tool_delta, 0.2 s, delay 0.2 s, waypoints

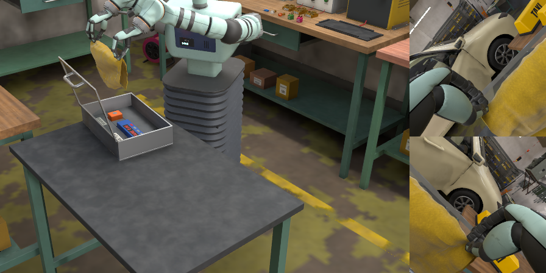R -405 678 1897, -21 97 -14, -81 -26 -53, 0, tips 13 33 104, 19 44 105, 3 44 104. L -289 677 1721, -21 97 -15, 81 26 53, 0, tips 13 -36 102, 17 -44 104, 4 -44 104. Base. Camera 1865, 0 50 87, 100 -1 0

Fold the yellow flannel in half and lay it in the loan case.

R505500500500500500500t501509497i499493497m500498499 L495500501501500500500t501496499i500505498m500500499 B500501500
